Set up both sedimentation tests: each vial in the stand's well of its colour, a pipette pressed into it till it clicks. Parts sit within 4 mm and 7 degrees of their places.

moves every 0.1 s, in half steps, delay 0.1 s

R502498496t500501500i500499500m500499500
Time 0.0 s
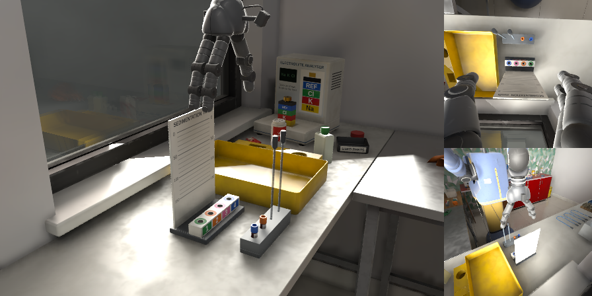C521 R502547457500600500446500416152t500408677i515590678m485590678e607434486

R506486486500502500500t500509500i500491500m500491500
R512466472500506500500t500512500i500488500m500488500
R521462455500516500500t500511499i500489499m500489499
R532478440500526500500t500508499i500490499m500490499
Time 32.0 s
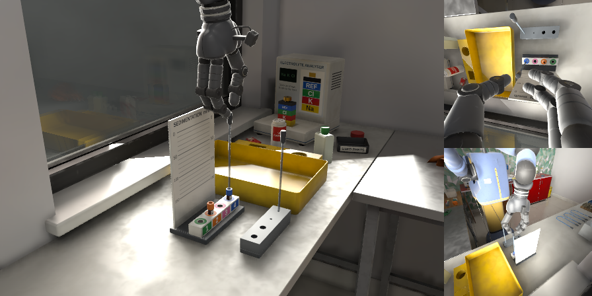C521 R502555469513597518444522420030t500474677i515530679m485522678e594435474

hold
hold
hold
hold
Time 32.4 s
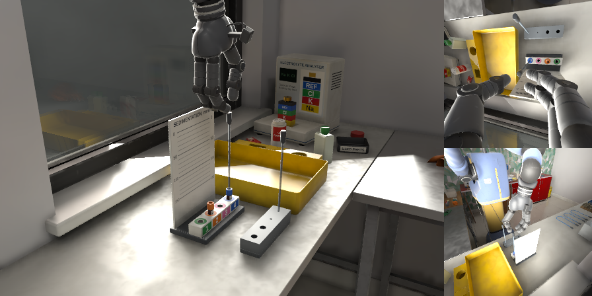C521 R501553469516596522445527421028t500474677i515525679m485524678e591431467

hold
R500496494
R500498494
hold
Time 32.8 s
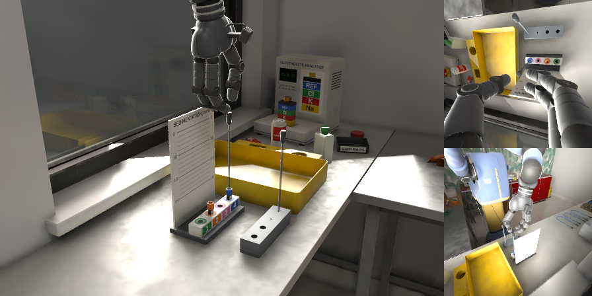C521 R501553469516596522445527421028t500474677i515525678m485524678e590431466

hold
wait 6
R501496499
R503496500
hold
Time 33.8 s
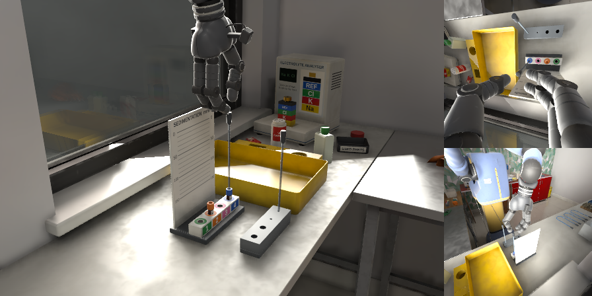C521 R501553469516596522445527421028t500474677i515525678m485524678e590431466

hold
hold
R493510484
R488522473
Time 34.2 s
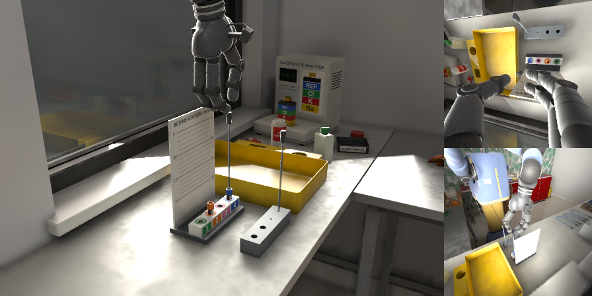C521 R501554469516596522445527421028t500474677i515525678m485524678e591431467

R489526477
R496522487
R502520496
R501518499
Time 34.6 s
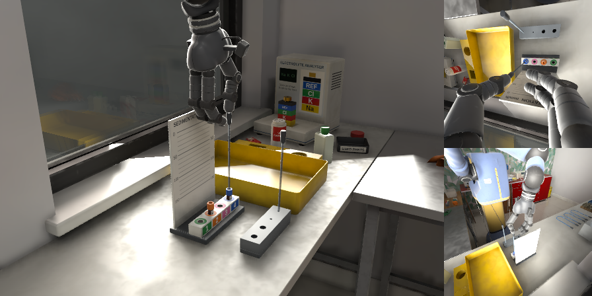C521 R499559465516596523445528421029t500473677i515525678m485524678e587435466

R501526499t500501500
R500530500
R501530499
R501528499t500503501
